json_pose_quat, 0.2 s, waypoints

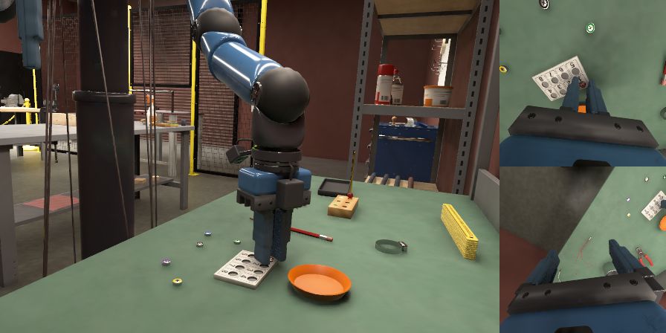R 631 -102 266, 0 0 -100, 0 100 0, 94. L 614 235 20, 0 0 -100, -17 98 0, 18. Camera 1045 28 229, -92 36 -17, 35 93 5
{"right": {"position": [0.631, -0.102, 0.266], "rotation": [0.001, 0.000, 1.000, 0.000], "gripper": 0.094}, "left": {"position": [0.614, 0.235, 0.020], "rotation": [0.000, 0.087, -0.996, 0.000], "gripper": 0.018}}

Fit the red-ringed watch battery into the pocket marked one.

{"left": {"rotation": [-0.001, 0.087, -0.996, 0.000], "gripper": 0.025}}
